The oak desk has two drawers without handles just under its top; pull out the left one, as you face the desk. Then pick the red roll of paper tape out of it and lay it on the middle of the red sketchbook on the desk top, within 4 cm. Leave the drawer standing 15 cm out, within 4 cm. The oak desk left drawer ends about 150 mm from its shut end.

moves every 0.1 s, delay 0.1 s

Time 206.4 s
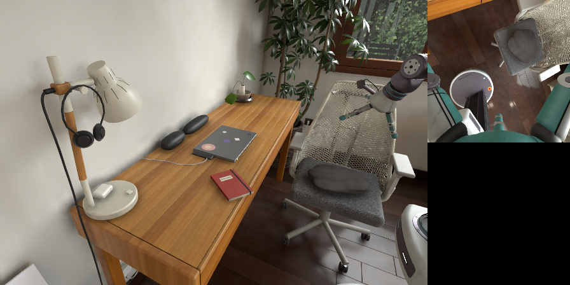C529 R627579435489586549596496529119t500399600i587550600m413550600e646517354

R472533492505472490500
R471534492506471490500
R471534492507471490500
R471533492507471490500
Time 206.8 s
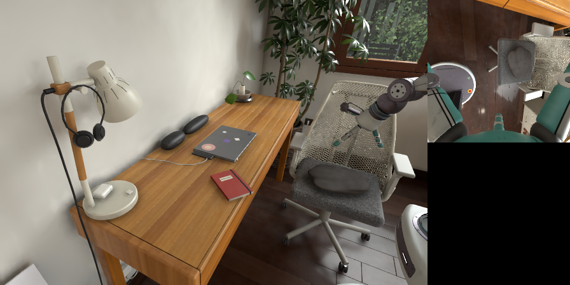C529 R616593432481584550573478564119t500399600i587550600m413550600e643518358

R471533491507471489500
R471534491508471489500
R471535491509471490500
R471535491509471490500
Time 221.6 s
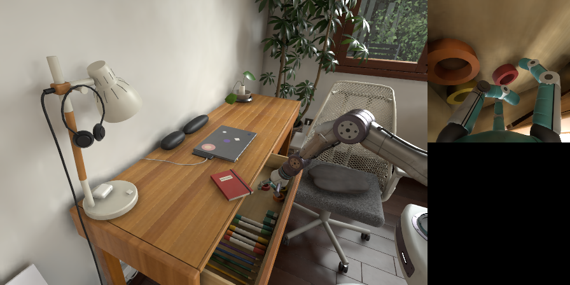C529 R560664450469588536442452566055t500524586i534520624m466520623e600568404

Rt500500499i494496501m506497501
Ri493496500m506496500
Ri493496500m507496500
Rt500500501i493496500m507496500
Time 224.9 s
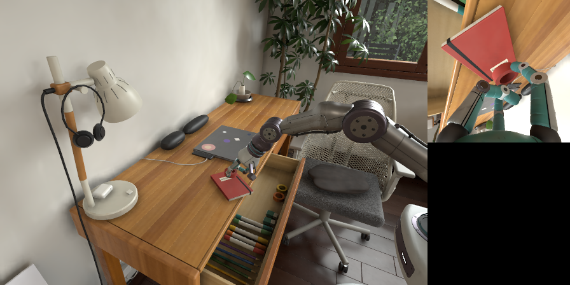C529 R519623421458588523423452543041t500524586i525514625m475515625e590555382

hold
R501507501
R501514501
R502518501
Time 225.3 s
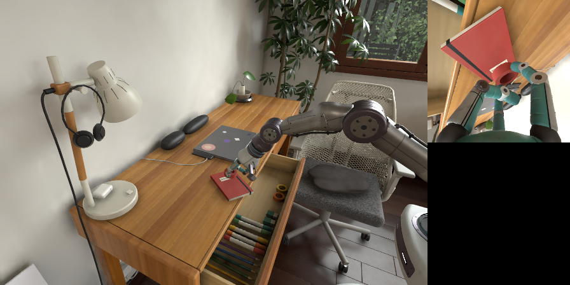C529 R519624421458587524423451542041t500524586i525514625m475515625e590555382

R502518501
R502515501
R501511501
R501505501
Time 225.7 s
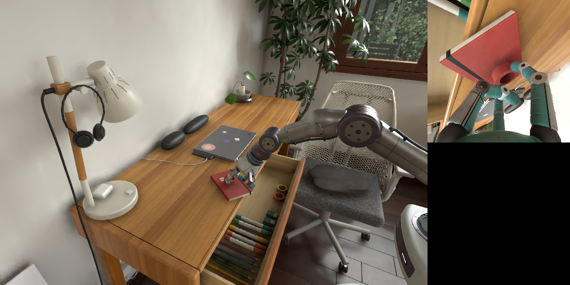C529 R519632422458587524423452542041t500524586i525514625m475515625e589558383

hold
hold
Ri508504500m492504500
Ri510506501m490506501
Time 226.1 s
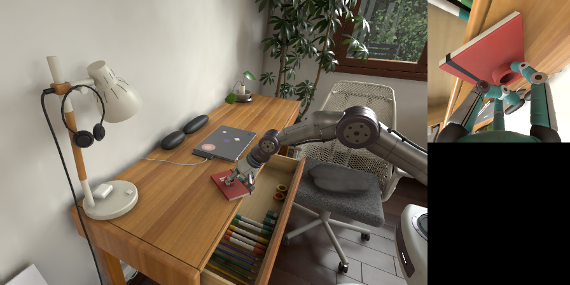C529 R519633422458587524424451542041t500524586i525514625m475515625e588559383

Ri510506501m490506501
Ri510506500m490506500
Ri510506500m490506500
Ri509505499m491505499
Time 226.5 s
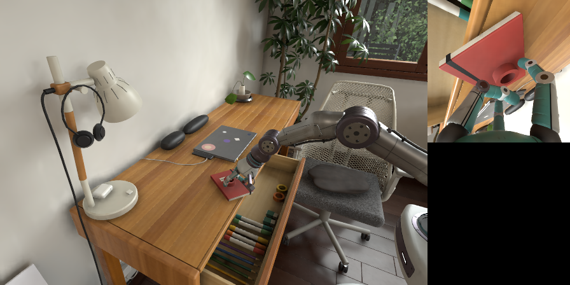C529 R519634422458587524424451542059t500524586i536521626m463521626e588559383

Ri508505498m492505498
Ri506504498m494504498
Ri506503498m495503498
hold
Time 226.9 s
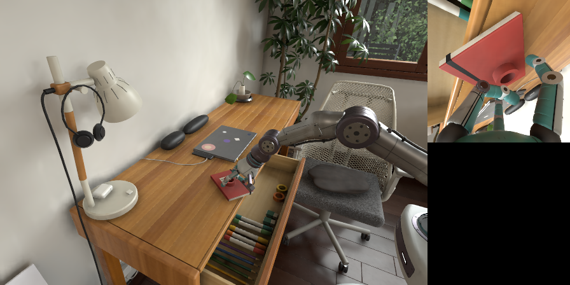C529 R519634422458587524424451542073t500524586i546526624m454527624e588559383

hold
Rt500499498
R502498500
R506488498
R511476495t500500498
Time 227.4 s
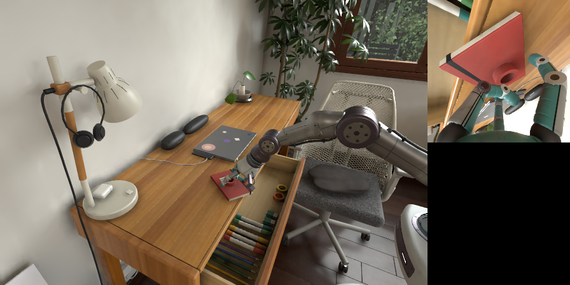C529 R520633422458587524423452542077t500523584i549528623m451528623e589557383

R517470491501500503500
R521468489503500505500t500500499
R525468487504500507500
R527470486505500509500t500500501
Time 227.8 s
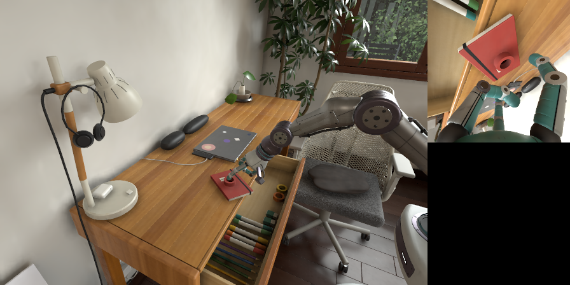C529 R527620417453584527426446541077t500523583i549528623m451528623e599541377

R523475488504500508500
R517481492503500505500t500499498
R509490496501500503500t500499498
hold
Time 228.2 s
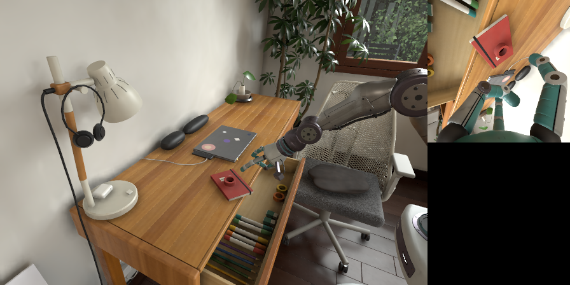C529 R535610413445577531432436537077t500523583i549528623m451528623e607533373

Rt500500499
R501500501
hold
hold
Rt500500501
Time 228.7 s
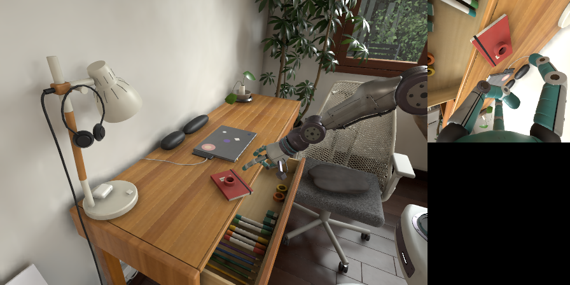C529 R536610413444577531433436537076t500522582i549528623m451528623e608532372

hold
Rt500500502
Rt500501502
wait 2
Rt500499498
Rt500499499
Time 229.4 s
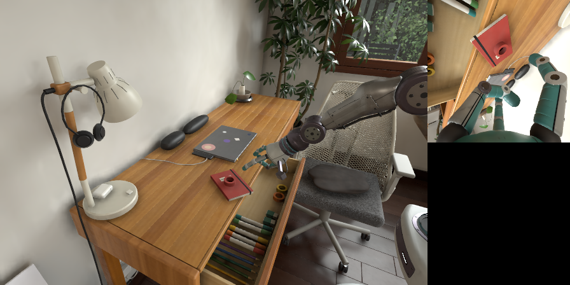C529 R536610413444577531433436537077t500523583i549528623m451528623e607532372

Rt500499499
Rt500500499
R501499500500500500500t500500499
hold
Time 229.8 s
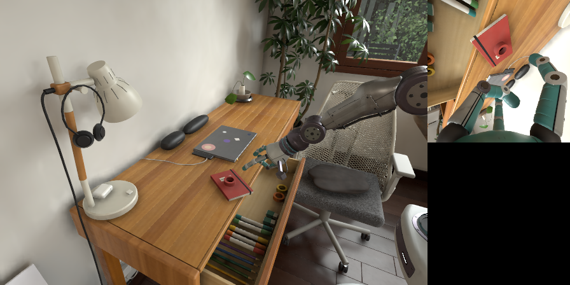C529 R536610413444577531433436537076t500522582i549528623m451528623e607532372

hold
R501500501t500500501
hold
hold
Rt500501501
Rt500501502
Rt500500501
Rt500499498
Rt500499499
Rt500499498
hold
hold
hold
hold
Rt500501501
hold
Rt500501501
Rt500501501
Rt500500502
Rt500500501
Rt500499499
hold
Rt500499498
hold
hold
hold
hold
Rt500501501
hold
Rt500501501
Rt500500501
Rt500500502
Rt500500501
Rt500500498
Rt500499498
hold
Rt500499499
hold
hold
hold
Rt500501501
hold
Rt500501501
Rt500501501
Rt500501502
Rt500500501
Rt500499499
Rt500499499
Rt500499498
hold
hold
hold
hold
Rt500500501
hold
Rt500501501
Rt500501501
Rt500501502
Rt500500501
Rt500499498
Rt500499499
Rt500499498
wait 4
Rt500501501
hold
Rt500501501
Rt500500501
Rt500500502
Rt500500501
Rt500500498
Rt500499498
hold
Rt500499499
hold
hold
Rt500501500
Rt500501501
hold
Rt500501502
hold
Rt500500502
hold
Rt500499498
Rt500499498
hold
Rt500500499
hold
hold
hold
Rt500500501
hold
Rt500500502
hold
Rt500501502
Rt500501500
Rt500500498
Rt500499499
Rt500499499
Rt500499499
hold
hold
hold
Rt500501501
hold
Rt500501501
Rt500501501
Rt500500502
Rt500500501
Rt500499498
Rt500499498
hold
Rt500500499
hold
hold
hold
Rt500500501
hold
Rt500500502
hold
Rt500501502
Rt500501500
Rt500500498
Rt500499499
Rt500499499
Rt500499499
hold
hold
hold
Rt500501501
hold
Rt500501501
Rt500500501
Rt500500502
Rt500500501
Rt500500498
done
